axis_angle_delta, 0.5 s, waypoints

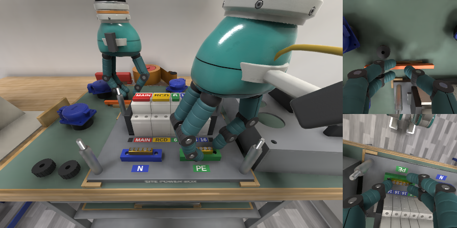R 319 -53 67, 2 10 -99, -29 95 9, 23, tips 0 -21 145, 12 19 146, -12 19 146. L 505 109 60, 0 0 -100, -7 -100 0, 14, tips 0 16 146, 12 -14 146, -12 -15 146. Base. Head 0 37. Camera 195 0 215, 80 0 -60, 0 -100 0

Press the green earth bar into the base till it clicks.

right position: 0.1 0.2 0.5; rotation: -0.07 0.00 1.00 18.1; gripper: 1.1; thumb: 0.0 0.9 -0.3; index: 0.0 -0.7 -0.2; middle: 0.0 -0.7 -0.2
left position: 0.0 0.0 0.0; gripper: 1.4; thumb: 0.0 0.0 0.0; index: 0.0 0.0 0.0; middle: 0.0 0.0 0.0
base: 0.0 0.0 0.0
head: 0.0 -0.1
